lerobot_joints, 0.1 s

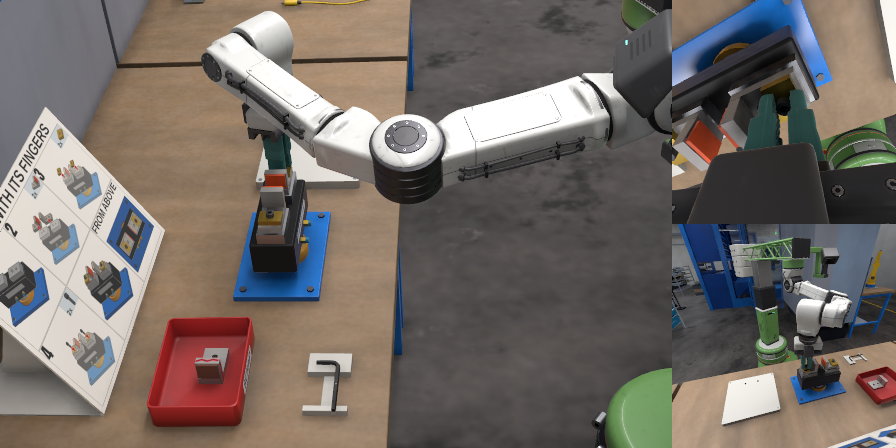R joints 2 83 75 68 -78 -101 -26, 794 -358 153, 0 0 -100, -67 -75 0, 12. Torso joints 411. Base. Camera 1137 988 1117, -24 -74 -62, -93 36 -8
{"j1.pos": 1.7, "j2.pos": 82.7, "j3.pos": 75.5, "j4.pos": 68.2, "j5.pos": -77.8, "j6.pos": -100.9, "j7.pos": -26.1, "grip.pos": 13, "t1.pos": 410.8, "forward.pos": 0.0, "left.pos": 0.0, "turn_left.pos": 0.0}

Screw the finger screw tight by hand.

{"j1.pos": 1.8, "j2.pos": 83.5, "j3.pos": 77.1, "j4.pos": 67.8, "j5.pos": -79.2, "j6.pos": -99.3, "j7.pos": 5.1, "grip.pos": 0, "t1.pos": 412.8, "forward.pos": 0.0, "left.pos": 0.1, "turn_left.pos": 0.0}
